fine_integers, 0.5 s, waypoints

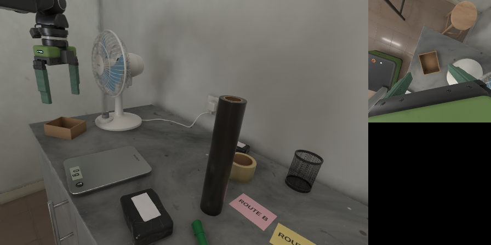R 555 -607 134, 0 0 -100, 55 -84 0, 110. Camera -130 -416 327, 61 -70 -38, -72 -68 11
55468,-60708,13414,30104,8958,-24,11000

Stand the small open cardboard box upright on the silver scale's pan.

55498,-60707,2660,30104,8957,-26,11000
